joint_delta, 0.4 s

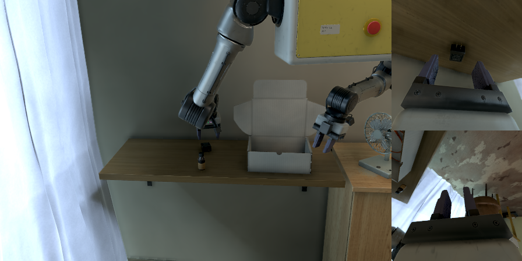R joints 45 19 -129 132 10 -79 -3, 95 -27 178, 7 28 -96, -71 -65 -25, 28. L joints 9 27 -18 84 22 -69 22, 486 343 94, 29 4 -96, -13 99 0, 71. Torso joints 591. Base. Camera -1088 414 683, 94 -1 -34, -2 -100 -4

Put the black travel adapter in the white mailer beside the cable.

R500500500500500501500500 L533481494441491527493500 B500500500
